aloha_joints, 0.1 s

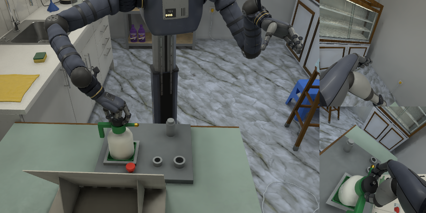R joints 62 69 -79 88 115 -55 -66, 501 -343 216, 0 -1 -100, 34 94 -1, 39, tips 15 20 124, 24 74 125, 6 73 126, -11 43 56, -22 42 51. L joints 29 25 -11 131 -2 -92 93, 577 253 481, 78 -36 -52, -48 -87 -12, 96, tips 15 12 123, 21 -106 124, 4 -106 125, -13 -107 122, -28 -104 102. Torso joints 901. Base. Camera 1365 -366 899, -79 18 -59, 23 97 -2
[0.499, 0.430, -0.189, 2.294, -0.029, -1.598, 1.632, 1.00, 0.015, 0.012, 0.123, 0.021, -0.106, 0.124, 0.004, -0.106, 0.125, -0.013, -0.107, 0.122, -0.028, -0.104, 0.102, 1.076, 1.197, -1.377, 1.531, 2.006, -0.954, -1.160, 0.41, 0.015, 0.020, 0.124, 0.024, 0.074, 0.125, 0.006, 0.073, 0.126, -0.011, 0.043, 0.056, -0.022, 0.042, 0.051, 0.901, 0.000, 0.000, 0.000]

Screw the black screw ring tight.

[0.500, 0.429, -0.191, 2.294, -0.031, -1.600, 1.632, 1.00, 0.015, 0.012, 0.123, 0.021, -0.106, 0.124, 0.004, -0.106, 0.125, -0.013, -0.107, 0.122, -0.028, -0.104, 0.102, 1.066, 1.284, -1.423, 1.700, 1.775, -0.700, -0.661, 0.25, 0.017, 0.039, 0.120, 0.023, 0.064, 0.123, 0.006, 0.064, 0.123, -0.011, 0.043, 0.055, -0.022, 0.042, 0.051, 0.901, 0.000, 0.000, 0.000]
